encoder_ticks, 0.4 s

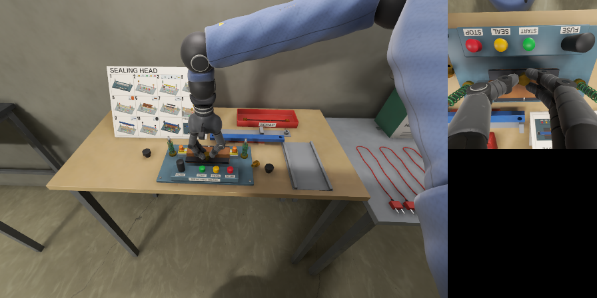R joints 111 20 -108 113 -72 14 104, 657 17 63, -1 0 -100, 20 98 0, 12, tips 0 -18 177, 15 15 177, -15 18 178. Torso joints 601. Base. Head -4 43. Camera 139 -10 572, 72 -5 -69, -7 -100 0
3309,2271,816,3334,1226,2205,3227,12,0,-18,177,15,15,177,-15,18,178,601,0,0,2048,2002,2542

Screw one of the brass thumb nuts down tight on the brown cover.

3304,2269,826,3332,1216,2202,3704,1,0,-6,172,15,11,175,-15,8,175,601,0,0,2048,2002,2542
